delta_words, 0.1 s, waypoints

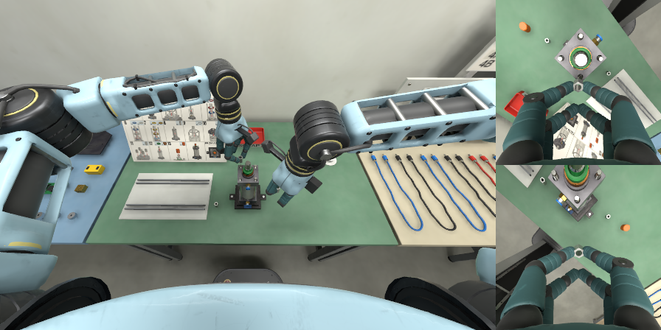R 90 393 196, -6 100 6, 72 0 70, 7, tips 18 -11 130, 19 12 131, -19 6 128, -19 -6 128. L -37 402 328, 6 100 -6, -72 0 -70, 7, tips 19 11 130, 19 -12 130, -19 -6 128, -19 6 128. Base. Head 0 54. Camera 620, 0 81 58, 100 0 0

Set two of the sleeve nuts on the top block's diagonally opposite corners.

R right 0 cw 1 close 7t500511495i500479490m500490495r500510495 L left 1 down 17 near 5 close 7t500489495i500517491m500510494r500490494 B500500500 E500499
